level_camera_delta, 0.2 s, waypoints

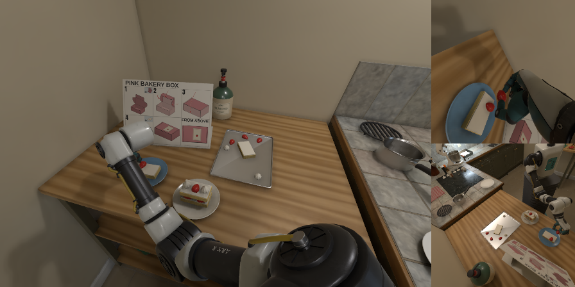R -301 489 489, 4 91 42, -98 -3 18, 10, tips 17 27 107, 18 61 108, 7 44 69, -10 41 62, -21 40 56. Base. Head -45 37. Camera 1446, 2 63 77, 100 -3 0

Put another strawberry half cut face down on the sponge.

R497524510500500500497t500500499i500498499m500500501r500500500l501499500 B500500500 E500500
